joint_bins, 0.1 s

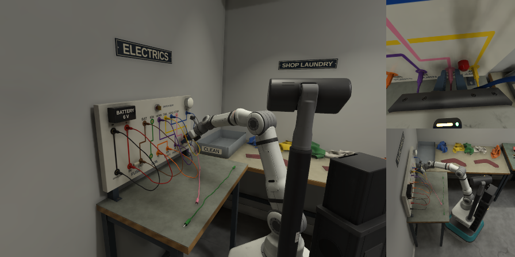R joints -9 18 88 41 35 -56, 716 193 126, 61 48 -63, 62 -78 0, 20. Torso joints 231. Base. Camera -420 597 492, 90 -37 -23, -38 -93 0

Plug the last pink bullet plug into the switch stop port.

129 126 129 128 129 128 59 128 128 128 128
